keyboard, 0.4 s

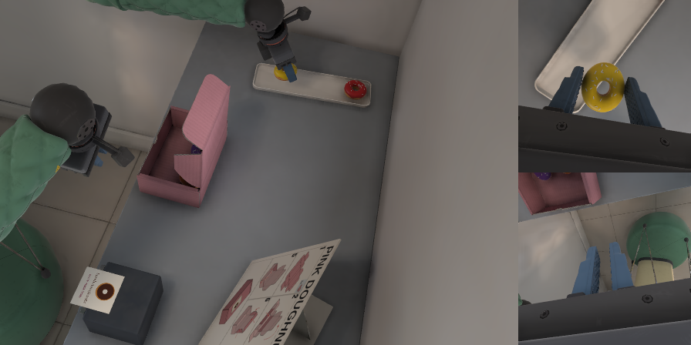R -223 833 580, 3 94 33, -25 33 -91, 14. L 150 999 983, 36 92 11, 29 0 -96, 51. Base. Camera 1889, 7 83 55, 100 -8 0

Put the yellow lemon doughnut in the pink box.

L> a90 r9 s24 e13 x2
